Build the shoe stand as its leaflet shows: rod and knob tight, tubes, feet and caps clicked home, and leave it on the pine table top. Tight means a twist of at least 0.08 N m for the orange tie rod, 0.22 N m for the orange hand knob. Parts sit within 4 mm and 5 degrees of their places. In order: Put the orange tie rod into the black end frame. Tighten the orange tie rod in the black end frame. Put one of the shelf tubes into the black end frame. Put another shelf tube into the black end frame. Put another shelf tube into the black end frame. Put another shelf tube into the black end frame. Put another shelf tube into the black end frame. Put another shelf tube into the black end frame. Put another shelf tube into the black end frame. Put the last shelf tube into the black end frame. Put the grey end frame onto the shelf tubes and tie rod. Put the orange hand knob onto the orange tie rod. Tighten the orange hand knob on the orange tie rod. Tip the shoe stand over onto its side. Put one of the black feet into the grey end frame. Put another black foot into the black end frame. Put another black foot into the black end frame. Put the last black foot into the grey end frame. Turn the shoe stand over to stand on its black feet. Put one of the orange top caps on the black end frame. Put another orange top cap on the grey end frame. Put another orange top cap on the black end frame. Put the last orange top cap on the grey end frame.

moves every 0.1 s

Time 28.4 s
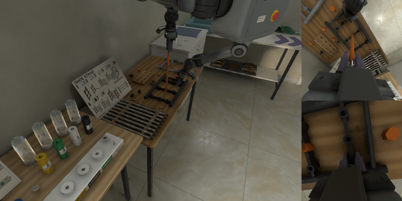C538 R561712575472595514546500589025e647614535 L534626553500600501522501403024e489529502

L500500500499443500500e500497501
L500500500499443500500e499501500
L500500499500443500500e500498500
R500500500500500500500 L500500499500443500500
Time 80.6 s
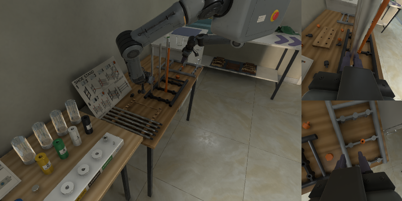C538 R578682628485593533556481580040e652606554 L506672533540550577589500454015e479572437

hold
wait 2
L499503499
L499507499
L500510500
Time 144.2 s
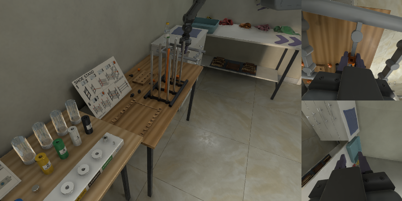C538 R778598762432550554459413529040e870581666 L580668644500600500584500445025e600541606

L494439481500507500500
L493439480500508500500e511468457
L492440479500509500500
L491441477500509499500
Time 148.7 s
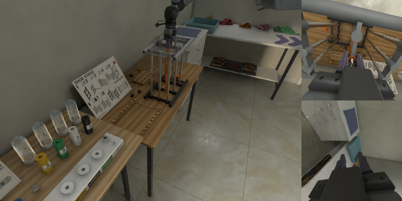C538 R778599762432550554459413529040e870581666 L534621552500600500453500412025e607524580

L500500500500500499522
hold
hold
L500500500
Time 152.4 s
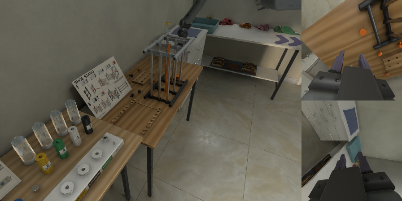C538 R778598762432550554459413529040e870581666 L568678623500600500408500461047e600543603

L492545462500507501500
L493541467500506501500
L494535473500504501500
L496524483500503500500
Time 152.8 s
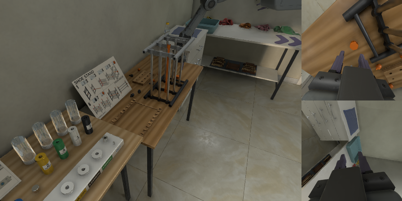C538 R778598762432550554459413529040e870581666 L565695610500600500405500469047e604560604

L497513493
L498505498
hold
hold
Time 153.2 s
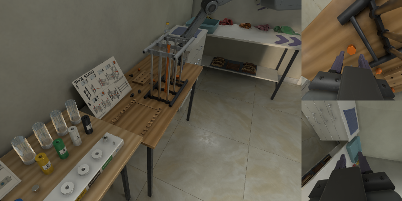C538 R778598762432550554459413529040e870581666 L564700606500600501404500471047e606565605

hold
hold
L500512500
L500523500
L503526500499500500500
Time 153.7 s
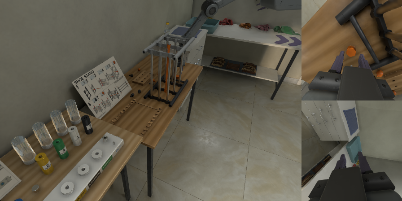C538 R778599762432550554459413529040e870581666 L564705606500600501404500470047e609572606

L501522500
L499515500
L499509500500500501482
L499505500
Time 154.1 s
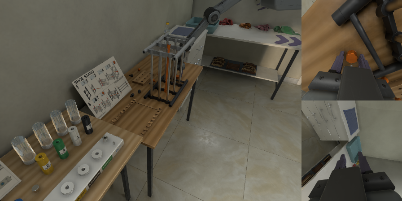C538 R778598762432550554459413529040e870581666 L565713606500600500404500470047e616583609

hold
L500501500
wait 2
L500501500500500500493
hold
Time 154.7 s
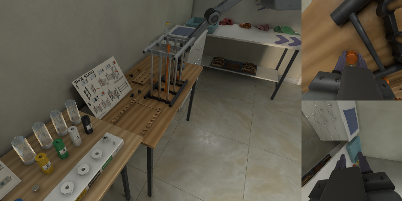C538 R778598762432550554459413529040e870581666 L564713606499600500405499470035e616584610

hold
L500489500
L500475501
L498462501500499500500
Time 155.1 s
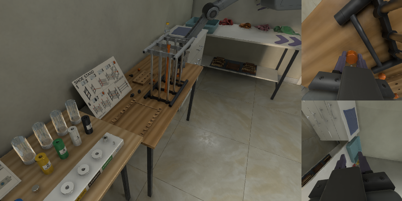C538 R778598762432550554459413529040e870581666 L564706606499600500405499470035e611575607

L501456503
L503451509500498499500
L503447515500496499500
L503444520500495499500
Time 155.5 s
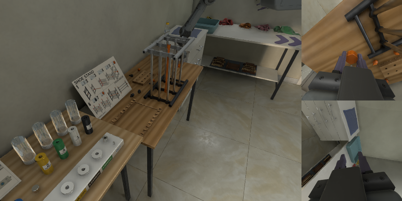C538 R778598762432550554459413529040e870581666 L565687610499600500406499467035e601549602

L504443521500494499500
L504442521500494499500
L503441519501494500500e504454484
L501440515500494500500e507457484
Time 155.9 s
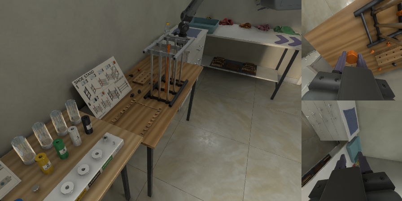C538 R778598762432550554459413529040e870581666 L567658620499600500409499457035e601526597

L499440510500494499500
L495439503500494499500
L492439495500495499500
L489442485500496499500
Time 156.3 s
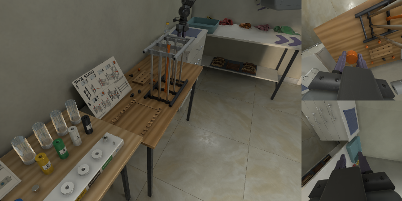C538 R778598762432550554459413529040e870581666 L565631620499600500413499450035e607507590

L487446477500497499500
L484452468500498499500
L480459460500498500500e516479488
L478468453
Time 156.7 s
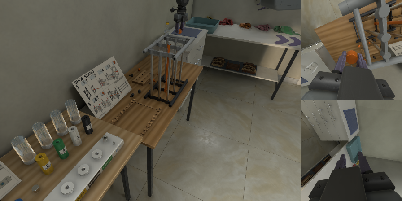C538 R778599762432550554459413529040e870581666 L557610604500600500415500447035e614494585

L477475448500499500500
L476482446
L476489444
L476495444
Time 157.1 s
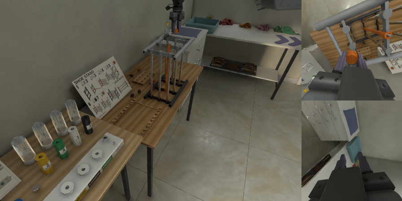C538 R778598762432550554459413529040e870581666 L546603580500600500415500447035e616493583

L477498445500499500500
L478501447
L480505452
L484508463
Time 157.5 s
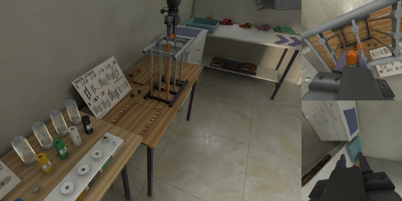C538 R778598762432550554459413529040e870581666 L538604560501600501416501446035e611504582

L489509475
L494509485
L497509491
L498506496
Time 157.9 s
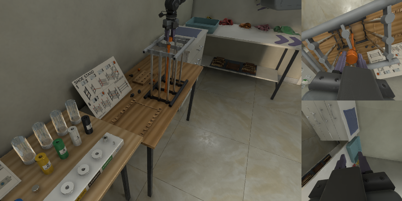C538 R778598762432550554459413529040e870581666 L534608552500600500416500446035e609513581

hold
hold
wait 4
L500503500
L499506500500501500500
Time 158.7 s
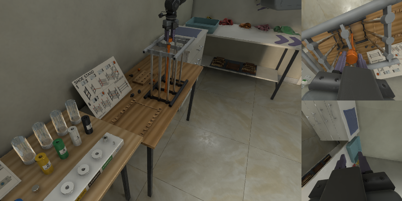C538 R778598762432550554459413529040e870581666 L534609552500600500416500446035e608514581

L499510501
L500511501
hold
L499501500
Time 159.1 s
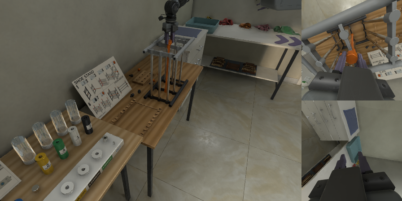C538 R778598762432550554459413529040e870581666 L534613552500600500415500447035e608516581

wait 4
L500499499
hold
hold
L499499499500522500500
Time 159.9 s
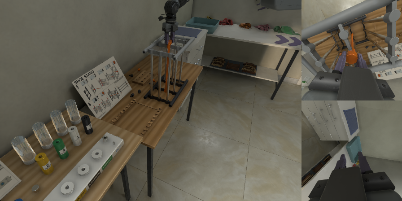C538 R778598762432550554459413529040e870581666 L534613552500600500415500447035e608517581

L499499499500544500500
L499499499499551500500
L500499499499551500510
L500499499500552500500
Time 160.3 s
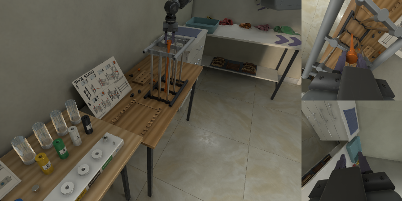C538 R778598762432550554459413529040e870581666 L534613552500600500401500516035e607515583

L499499499500548500500
L499499499499528500500
L500501500500503500500
L501501501501475500500
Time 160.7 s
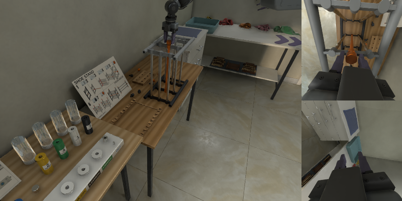C538 R778598762432550554459413529040e870581666 L534613551500600499417500555045e607515585

L500500500500453500500
L500500500500444500500
L500500501500443500500
L500500501500443500500
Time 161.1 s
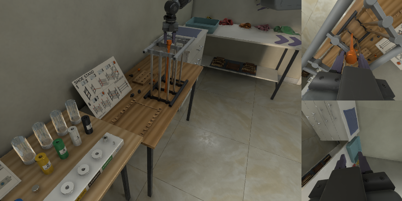C538 R778599762432550554459413529040e870581666 L534613552500600500402500480045e607515583

L500500500500443500500e501509494
L500500500500443500500
L500500500500443500500
L500500500500444500500
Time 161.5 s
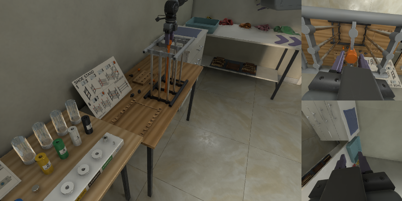C538 R778598762432550554459413529040e870581666 L533613552500600500454500411045e608520580

L500500500500444500500
L500500500500443500500e497516502
L500500500500443500500
L500500500500444500500
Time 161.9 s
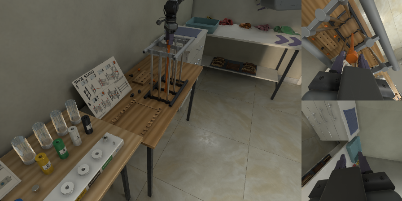C538 R778599762432550554459413529040e870581666 L533613552499600501538501408045e607526581

L500500500499443500500
L500500500500443500500
L500500500500443500500
L501500499500443500500e498506504
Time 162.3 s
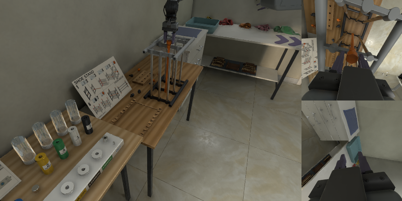C538 R778598762432550554459413529040e870581666 L534613552499600500596501471045e605531584

L500501500500444500500e499502502
L500500499500443500500e500500501
L500500500500443500500e500500501
L500500500500443500500e499499500
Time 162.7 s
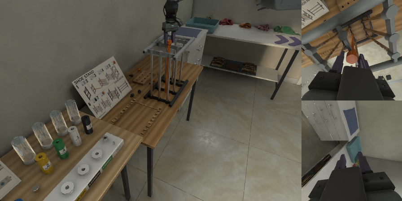C538 R778599762432550554459413529040e870581666 L534613552499600499584501554045e605532584

L500500500500443500500
L500500500501443501500e501500499
L500500501501443501500e502498498
L500499499500443500500e501499501
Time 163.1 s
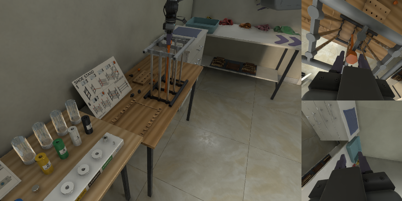C538 R778598762432550554459413529040e870581666 L534613552499600499512501599045e605532584

L500500500500447500484e500500501
L500500500500465500500
L500500500500486500500
L500500500500497500500
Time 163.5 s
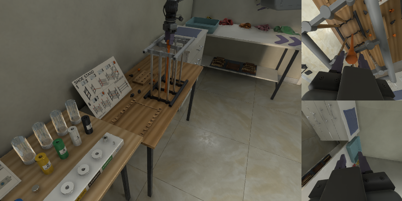C538 R778599762432550554459413529040e870581666 L534613552500600499460501591045e605532585

hold
hold
L500500500
hold
L500500500500500500492
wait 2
L500500500500524500500
